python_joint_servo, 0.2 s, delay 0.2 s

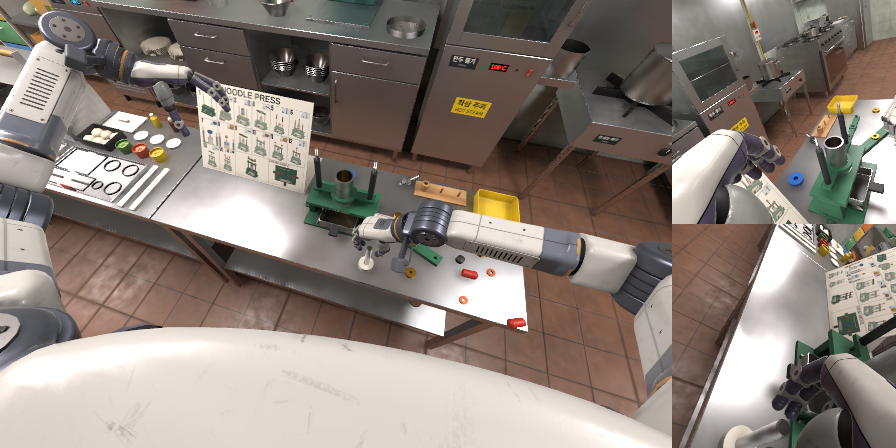R joints 58 39 -92 109 53 -41 9, 436 -30 883, 0 0 -100, 39 92 0, 32, tips 15 23 124, 23 71 125, 6 71 125, -10 40 66, -22 39 60. L joints 55 57 -32 67 116 -88 -44, 567 375 1143, -15 -42 -90, -59 76 -26, 90, tips 15 6 124, 20 -99 125, 4 -99 125, -12 -99 121, -28 -99 105. Torso joints 804. Base. Head 9 58. Camera 118 11 1501, 52 8 -85, 16 -99 0
right.servo_j([1.018, 0.685, -1.614, 1.896, 0.930, -0.707, 0.161])
right.gripper.move(0.032)
right.move_thumb(0.015, 0.023, 0.124)
right.move_index(0.023, 0.071, 0.125)
right.move_middle(0.006, 0.071, 0.125)
right.move_ring(-0.010, 0.040, 0.066)
right.move_little(-0.022, 0.039, 0.060)
left.servo_j([0.952, 1.003, -0.562, 1.172, 2.021, -1.542, -0.764])
left.gripper.move(0.090)
left.move_thumb(0.015, 0.006, 0.124)
left.move_index(0.020, -0.099, 0.125)
left.move_middle(0.004, -0.099, 0.125)
left.move_ring(-0.012, -0.099, 0.121)
left.move_little(-0.028, -0.099, 0.105)
torso.move(0.804)
base.move(0.000, 0.000, 0.000)
head.move(0.157, 1.012)

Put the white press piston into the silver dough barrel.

right.servo_j([1.015, 0.684, -1.614, 1.893, 0.926, -0.704, 0.160])
right.gripper.move(0.024)
right.move_thumb(0.015, 0.027, 0.124)
right.move_index(0.023, 0.067, 0.125)
right.move_middle(0.006, 0.067, 0.125)
right.move_ring(-0.010, 0.041, 0.065)
right.move_little(-0.021, 0.039, 0.060)
left.move_index(0.021, -0.100, 0.125)
head.move(0.155, 1.011)
